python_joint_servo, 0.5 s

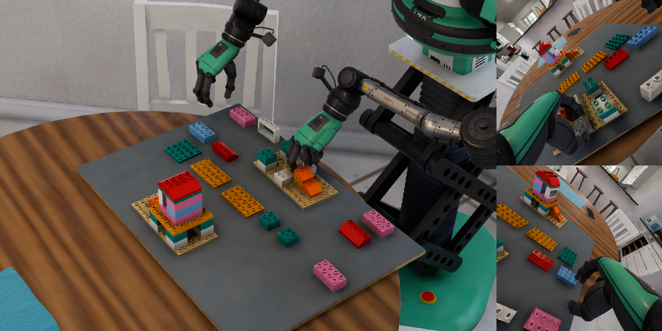R joints 89 76 -100 121 46 -53 61, 489 -273 97, 0 0 -100, 100 0 0, 40, tips 15 19 124, 23 74 125, 7 74 125, -10 40 66, -22 39 59. L joints 65 30 -89 115 20 -85 87, 430 -6 39, 1 -2 -100, -100 3 -1, 31, tips 14 -22 124, 23 -69 125, 6 -69 125, -10 -43 56, -22 -42 51. Torso joints 234. Base. Camera 1375 1079 1162, -46 -64 -62, -81 58 1
right.servo_j([1.554, 1.326, -1.739, 2.108, 0.800, -0.927, 1.069])
right.gripper.move(0.040)
right.move_thumb(0.015, 0.019, 0.124)
right.move_index(0.023, 0.074, 0.125)
right.move_middle(0.007, 0.074, 0.125)
right.move_ring(-0.010, 0.040, 0.066)
right.move_little(-0.022, 0.039, 0.059)
left.servo_j([1.133, 0.517, -1.546, 2.016, 0.354, -1.481, 1.513])
left.gripper.move(0.031)
left.move_thumb(0.014, -0.022, 0.124)
left.move_index(0.023, -0.069, 0.125)
left.move_middle(0.006, -0.069, 0.125)
left.move_ring(-0.010, -0.043, 0.056)
left.move_little(-0.022, -0.042, 0.051)
torso.move(0.234)
base.move(0.000, 0.000, 0.000)

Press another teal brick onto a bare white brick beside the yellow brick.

right.servo_j([1.545, 0.978, -1.675, 2.017, 0.765, -1.132, 1.263])
right.move_thumb(0.014, 0.019, 0.124)
right.move_little(-0.021, 0.039, 0.059)
left.servo_j([1.210, 0.562, -1.473, 2.121, 0.469, -1.565, 1.479])
left.gripper.move(0.039)
left.move_thumb(0.015, -0.019, 0.124)
left.move_index(0.023, -0.073, 0.125)
left.move_middle(0.006, -0.074, 0.125)
left.move_ring(-0.010, -0.040, 0.062)
left.move_little(-0.021, -0.039, 0.058)
